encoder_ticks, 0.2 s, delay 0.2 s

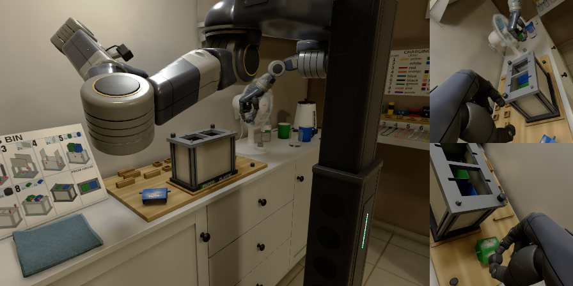R joints 86 103 -102 127 92 -36 1, 373 -226 241, 0 -1 -100, 79 62 0, 6, tips 15 31 124, 16 60 125, 7 44 67, -10 41 59, -20 38 54. L joints 96 77 -69 105 132 -86 -58, 341 286 354, 10 -30 -95, -29 90 -31, 17, tips 15 -24 124, 16 -70 125, 7 -43 74, -10 -40 66, -21 -39 59. Torso joints 667. Base. Camera -318 658 449, 69 -67 -27, -70 -71 -2
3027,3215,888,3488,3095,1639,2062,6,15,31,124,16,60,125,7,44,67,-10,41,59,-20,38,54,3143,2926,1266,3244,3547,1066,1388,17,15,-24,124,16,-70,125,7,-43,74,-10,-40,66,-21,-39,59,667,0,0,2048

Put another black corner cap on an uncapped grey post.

2848,3147,967,3293,3246,1513,1843,0,16,47,119,18,45,120,7,44,67,-10,41,59,-20,38,54,3145,2925,1266,3246,3547,1066,1387,18,15,-24,124,16,-70,126,7,-43,74,-10,-40,65,-21,-39,59,667,0,0,2048
